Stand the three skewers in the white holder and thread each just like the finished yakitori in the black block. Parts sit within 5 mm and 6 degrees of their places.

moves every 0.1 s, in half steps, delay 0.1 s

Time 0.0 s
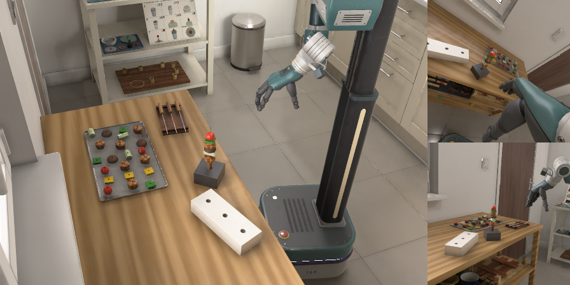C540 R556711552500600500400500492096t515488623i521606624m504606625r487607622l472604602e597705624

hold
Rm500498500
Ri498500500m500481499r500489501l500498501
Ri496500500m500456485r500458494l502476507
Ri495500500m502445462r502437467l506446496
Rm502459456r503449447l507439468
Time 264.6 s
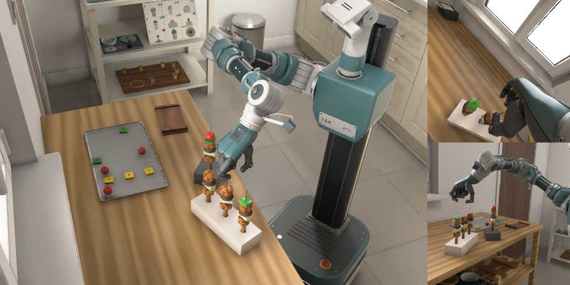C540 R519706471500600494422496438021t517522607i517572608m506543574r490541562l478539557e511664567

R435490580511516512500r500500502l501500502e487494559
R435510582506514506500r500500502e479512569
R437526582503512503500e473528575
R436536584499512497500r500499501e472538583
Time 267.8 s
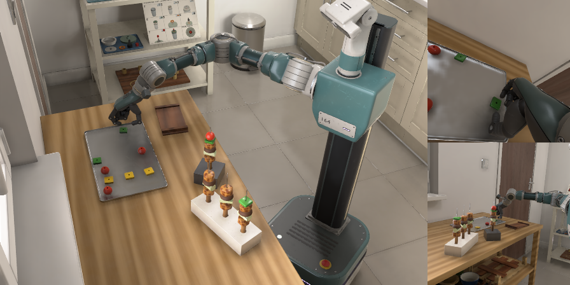C540 R428756584501599485400500495021t517522607i517572608m506543574r490540566l479539559e515710648

hold
R496500499500502500500
R491504497500506500500
R488512498500510500500
R488518498500510500500
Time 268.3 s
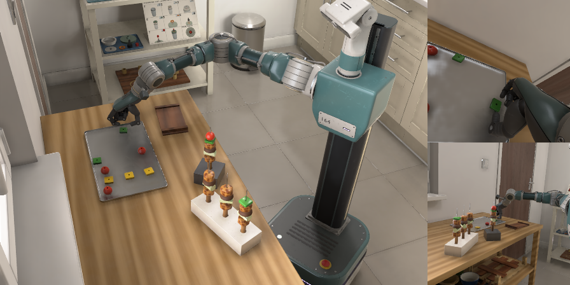C540 R426757584501599485400500498021t517522607i517572608m506543574r490540566l479539559e514709647

R492522497
R498524499
R502518501
R502508501
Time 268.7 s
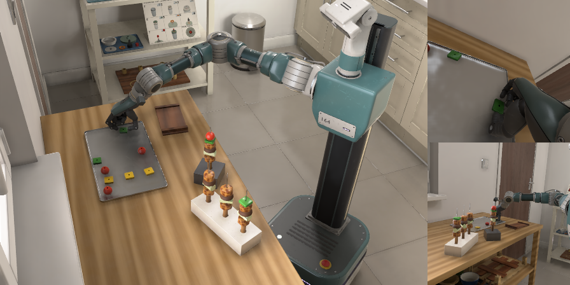C540 R424762584500599485400501501021t517522607i517572608m506543574r490540566l479539559e513708645

R503502499
hold
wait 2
R504496499t500505500i501495500
hold
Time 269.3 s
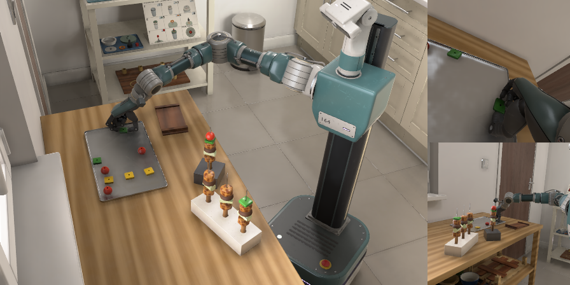C540 R424763584500599485400500501021t517522607i517572608m506543574r490540566l479539559e512708645

Ri500495500
R504498501t500502500i500495500
Ri500495500
Rt500499499i501498499
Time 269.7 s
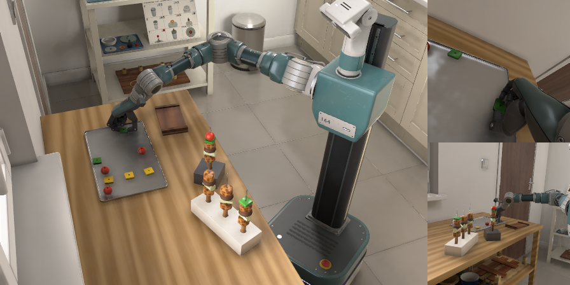C540 R425763584500599485400500501014t517526607i517567608m506543574r490540566l479539559e513708645

Rt500501498i501498498m500500497r500500497l500500498
Rl500500497
Rt500504499i500496499m500500497r500500497
Rm500500497r500500497l501500497
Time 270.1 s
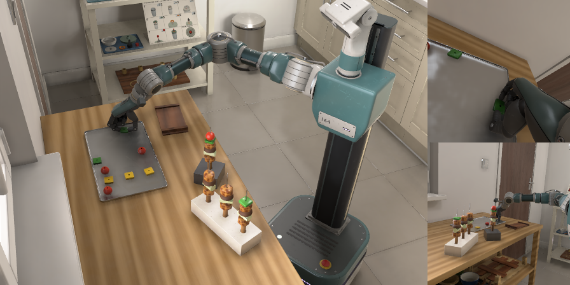C540 R425763584500599485400500501014t517526606i518565607m506543572r490540564l479539558e513708645

R503490499m500500497r500500497
R503480499m500500497r500500497l501501498
R509466491m500500497r500501498
R518456479499498502500
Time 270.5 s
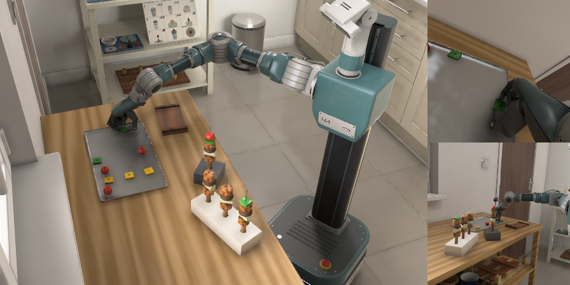C540 R425761584500599485400500501013t517527606i517566608m506544568r490540560l479539555e513708645

R533450458501492503500m500501498r500501499l500501499
R547448442501488503500
R560448427501486503500
R566448421501484503500
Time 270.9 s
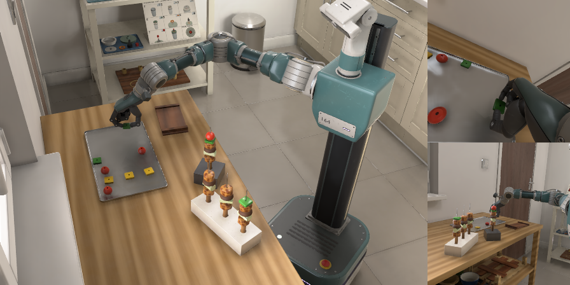C540 R430752576500599485400499496013t517527606i517566608m506544565r490541559l479541553e513707645

R570450418504484501500
R570450416504484501500
R570452416501484503500
R570452416501484503500e482470466
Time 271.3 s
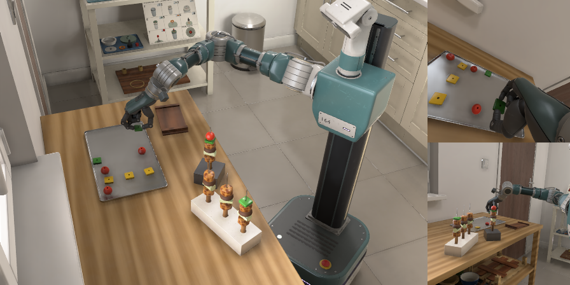C540 R444741559499599487401498485013t517527606i517566608m506545565r490541559l479541553e510704641

R568452417501482503500i501495498r500501499e480464464
R568450415501482503500e480460460
R570452418501484503500
R570450416501484503500
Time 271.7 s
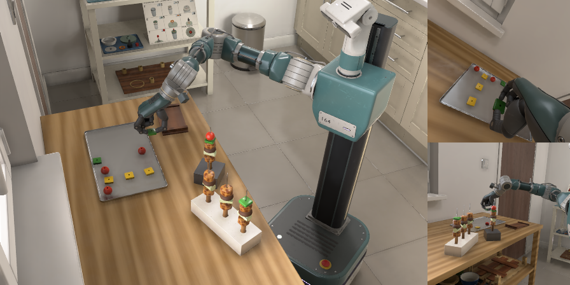C540 R458732542499599488404496473013t517527606i517566608m506545565r490542559l479541553e506697633

R570452416501484503500
R570452416501484503500e486454442
R570452416501484503500e489450437
R570448416501484503500e492450434
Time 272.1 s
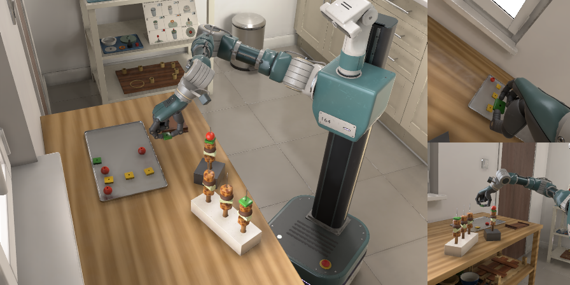C540 R472722525498599490408494462013t517527606i517566608m506545565r490542558l479541553e502688621

R570450416501482503500e496452431
R570452418501484504500e501452429
R570452418499484504500e505456428
R570454418499484502500e508460427
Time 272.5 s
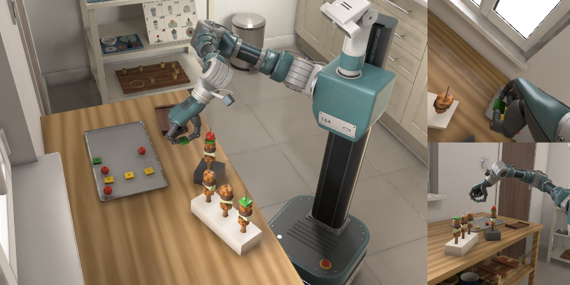C540 R486712508497600491413493451013t517527606i517566608m506545565r490542558l479541553e501677606

R572466417499482497500e510466427
R573480419499482491500e509476429
R569494426498484487500e508488437
R562504434497486484500e506498445
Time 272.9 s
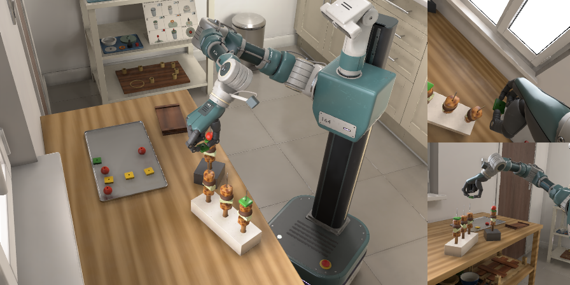C540 R501705491500599490419494441013t517527606i517566608m506545565r490542558l479541553e503670590

R548510451496488486500e503504461
R532506468497492491500
R517502487
R508500496
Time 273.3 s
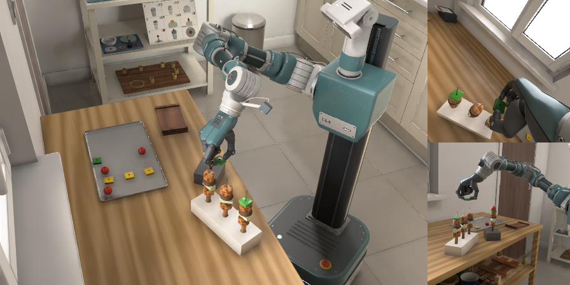C540 R511706480510599489424500435013t517527606i517566608m506545565r490542558l479541553e504669581

hold
hold
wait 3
R506498496500498500500
R512498489500496500500
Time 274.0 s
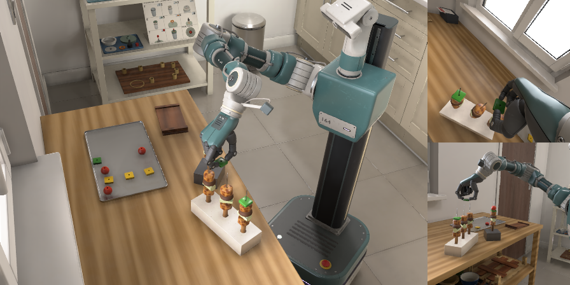C540 R512706479510599488424500435013t517527606i517566608m506545565r490542558l479541553e504669581

R519500481500494500500
R522500478500494500500
R522504480500494500500
R516506484500494500500
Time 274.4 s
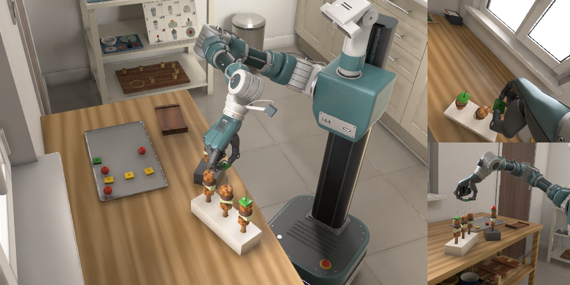C540 R514706476511599489427500432013t517527606i517566608m506545565r490542558l479541553e505669577

R509512492
R505514497
R504520501
R504526501
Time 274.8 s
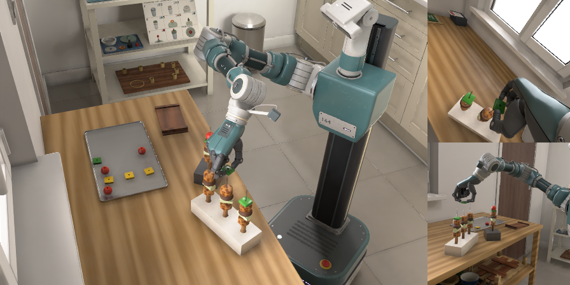C540 R516708474511599489429500430013t517527606i517566608m506545565r490542558l479541553e505670575

R504540501e493514502
R504548501e493514502
R502548501
R502542501
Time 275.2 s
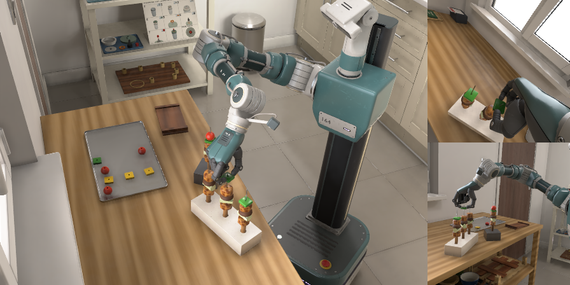C540 R516716474511599489429500430013t517527606i517566608m506545565r490542558l479541553e504673576

R504528501
R504514501
Rt500501499i501495497
hold
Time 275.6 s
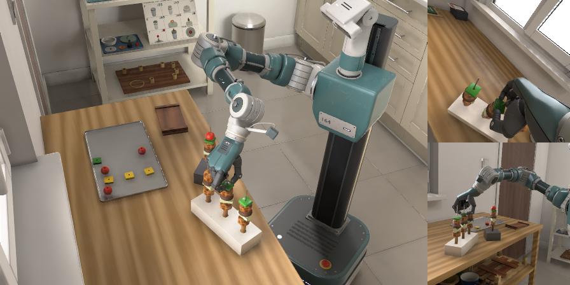C540 R516723474511599489428500430013t517527606i517566608m506545565r490542558l479541553e503675575

hold
R502500501t499501500i500497499
Rt499500500i500500501
Rt500499500i500501501
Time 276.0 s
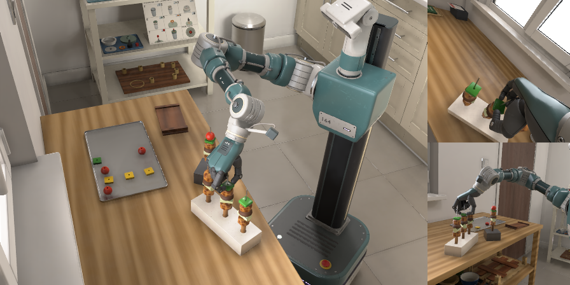C540 R516723474511599489428500430013t518527607i517565608m506545565r490542558l479541553e503675575

R503498499t500498499i500502500
R503486499t500497500i500503500
R502472501t499496500i499505500m500500501r500500501l500500501
R494450506499500502500i499505499m500499505r500499504l500500503
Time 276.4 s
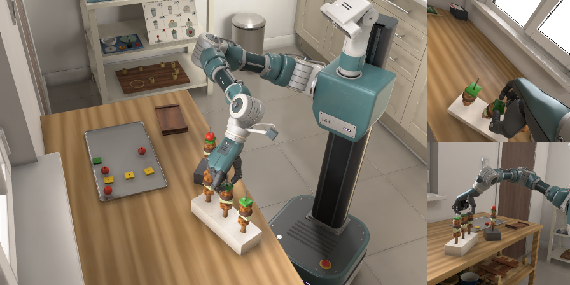C540 R516722474511599489428501430016t517525606i517567608m506545565r490542558l479541553e503675575

R480436510500498506500m500500506r500499505
R460430520503496511500m500500506r500499505l500500503e505478523
R442440529506494515500m500500504r500499503e501482534
R425456540505494516500l500500502e496496545
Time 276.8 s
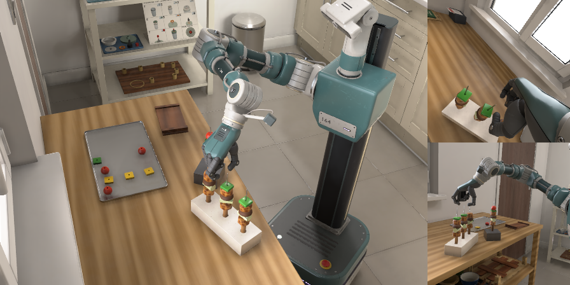C540 R512711476507599490430498429021t517522606i517572607m506544571r491541563l479541556e504672578

R415476547504496514500m500500502r500500502e489510551
R411502552499502508500m500500501l500499501e485524558
R412520555497506501500l500498502e482536559
R415538558497510497500e483542562
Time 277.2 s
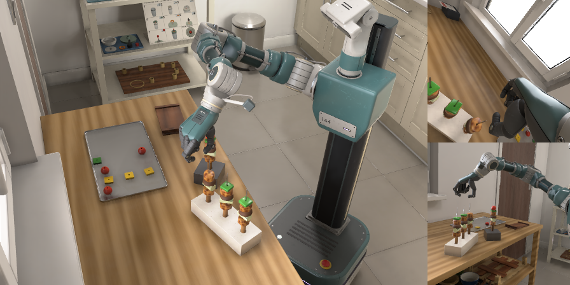C540 R494705485499600492432493427021t516522606i517572607m506544574r491540566l479540558e502672589

R417544559496512492500e488540561
R419548559494512492500
R418548561492514491500
R416550561494514492500
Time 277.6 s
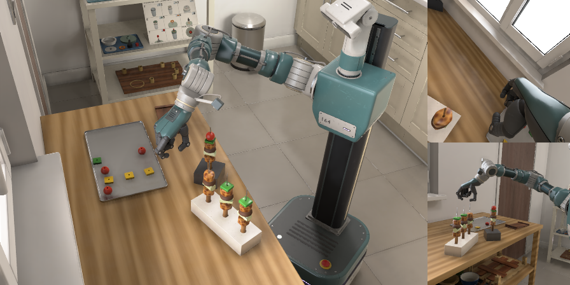C540 R476714497502599488426494433022t516522607i517572607m506544574r491540566l478539560e499681601

R416550561494514492500
R419550559492514491500
R418548561492514493500e502526537
R416548561494512494500
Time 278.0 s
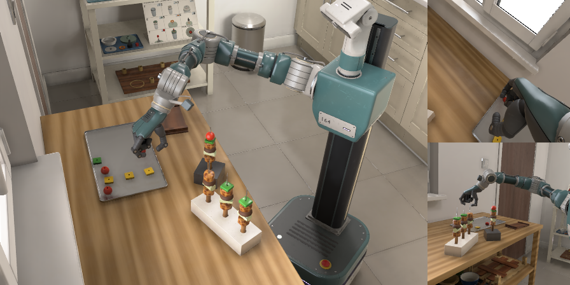C540 R458725509508598483419496441021t516522607i517572607m506544574r491540566l478539560e499690611

R418548561494512494500
R418550561492514493500
R418548561492514493500
R419548559492514493500
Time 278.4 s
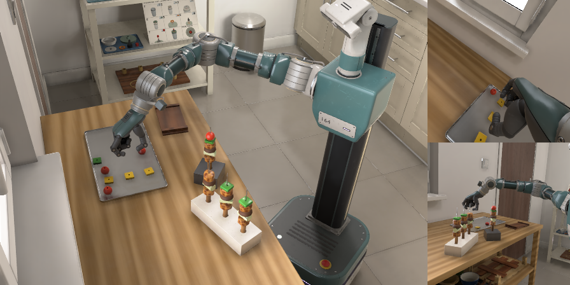C540 R440735522511597477414497449021t516522607i517572607m506544574r491540566l478539560e499695616

R419550559492514493500
R422550558492514493500e494516485
R425548555491512495500
R439544545492510497500
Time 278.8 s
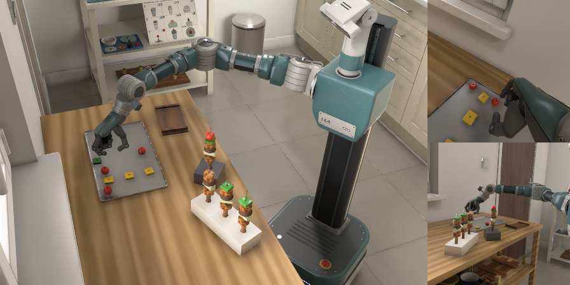C540 R423745534514594470409500458021t516522607i517572607m506544574r491540566l478539560e498699616

R454542535496508499500
R477530520498506499500
R491518509
R501508503
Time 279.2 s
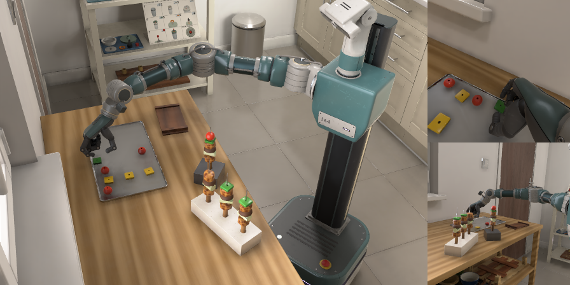C540 R412754541514593465407500464021t516522607i517572607m506544574r491540566l478539560e497703612

hold
hold
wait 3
R504496499
hold
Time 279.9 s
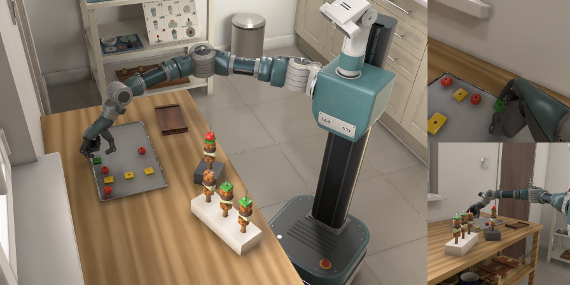C540 R411755541513593465407500464021t516522607i517572607m506544574r491540566l478539560e497704612

hold
hold
R496498499500508500500
R490500499500514500500
R489508496500514500500
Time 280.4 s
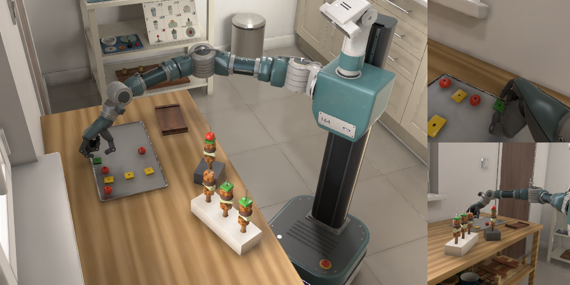C540 R411755541512593465406500467021t516522607i517572607m506544574r491540566l478539560e497704611

R490516499500512500500
R496520501500508500500
R502516501
R506510500
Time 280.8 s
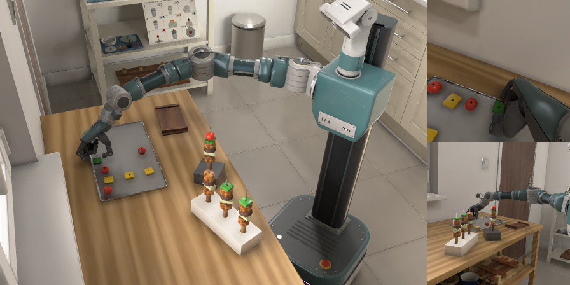C540 R408759541510593464403501474021t516522607i517572607m506544574r491540566l478539560e497704609

R510506501
R514504503
R516502503
R515500505
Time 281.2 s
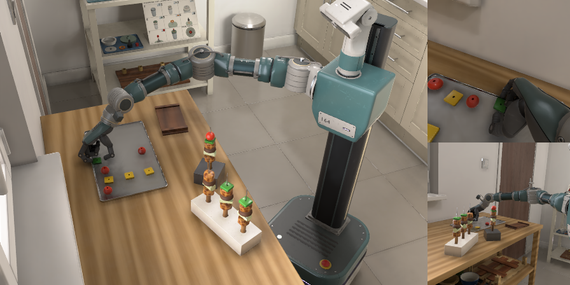C540 R410760541510593464403500474021t516522607i517572607m506544574r491540566l478539560e497705610

R515500505
R514500503
R510500501
hold
